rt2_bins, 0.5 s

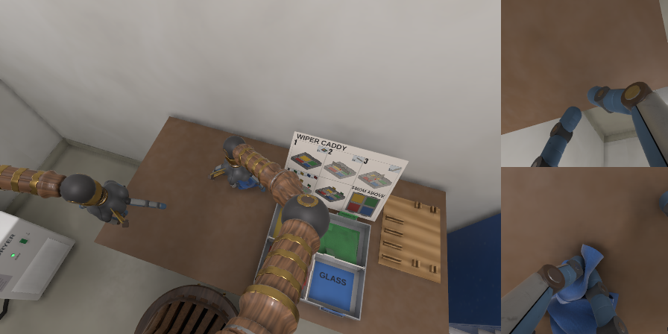R 721 -53 24, 0 0 -100, 100 0 0, 0, tips 0 -11 183, 116 0 177, 0 8 183, -116 0 177. L 436 284 157, 17 6 -98, -94 -30 -18, 18, tips 0 19 179, 146 0 157, 0 -19 179, -146 0 157. Base. Camera 257 -259 1090, 45 15 -88, 31 -95 0

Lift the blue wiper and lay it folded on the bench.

0 124 129 148 128 128 128 255 128 128 128 128 128 128 128 128 128 128 128 128 128 128 128 128 128 128 231 128 128 128 128 128 128 128 128 128 128 128 128 128 128 128
